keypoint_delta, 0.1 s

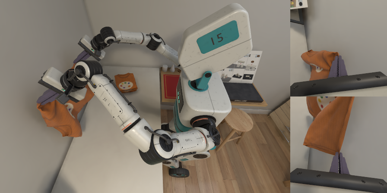R -382 458 637, -80 60 -1, -60 -80 0, 3. L -378 396 309, -84 55 -1, -55 -84 -5, 2. Base. Camera 1675, 1 77 64, 100 -1 0

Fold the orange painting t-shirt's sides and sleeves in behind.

R508514500498497500503504500 L507514500505507500500499500 B500500500
